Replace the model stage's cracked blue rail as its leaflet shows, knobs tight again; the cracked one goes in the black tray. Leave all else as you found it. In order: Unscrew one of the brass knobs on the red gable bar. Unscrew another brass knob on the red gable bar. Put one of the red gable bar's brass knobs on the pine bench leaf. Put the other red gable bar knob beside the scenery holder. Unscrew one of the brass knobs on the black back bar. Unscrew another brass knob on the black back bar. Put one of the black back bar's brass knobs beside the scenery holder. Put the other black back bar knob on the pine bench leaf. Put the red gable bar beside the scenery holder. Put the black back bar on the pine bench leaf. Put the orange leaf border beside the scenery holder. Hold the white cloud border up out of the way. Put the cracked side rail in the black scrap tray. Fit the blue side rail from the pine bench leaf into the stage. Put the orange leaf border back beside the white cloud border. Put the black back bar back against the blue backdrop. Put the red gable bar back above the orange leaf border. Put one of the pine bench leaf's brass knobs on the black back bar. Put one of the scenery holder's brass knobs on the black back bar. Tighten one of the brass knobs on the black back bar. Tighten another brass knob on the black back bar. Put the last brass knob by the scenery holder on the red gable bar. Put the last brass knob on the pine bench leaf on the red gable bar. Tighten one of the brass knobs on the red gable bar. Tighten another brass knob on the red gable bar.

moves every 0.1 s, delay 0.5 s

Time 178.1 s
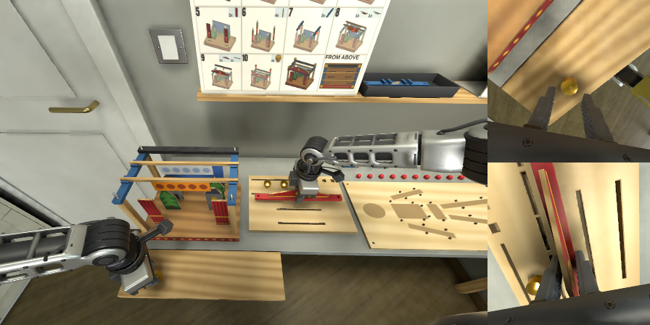C547 R545639337500600500498500400019e595548299 L441639279499600500554500416036e380557254 E493547

R498472498500498500500 L501517501
R496458495500497500500 L501519500
R494449493500497500500 L500517500
R492445492e508475498 L500510500
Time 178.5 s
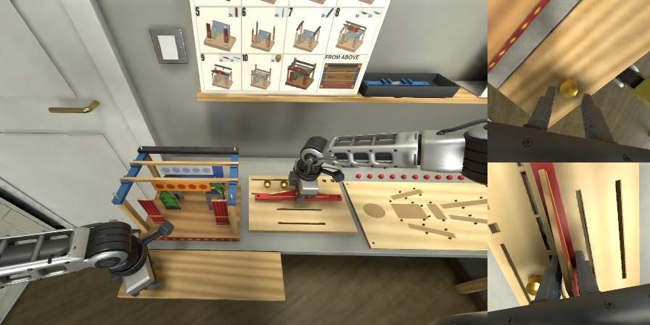C547 R545639337500600500498500400019e595548298 L441640280499600500554500416036e380557254 E493547

R490444492e504474500 L500504500501500500483
R488444492499501500500 L500501500
R485446491499502500500
R478451490499502500500
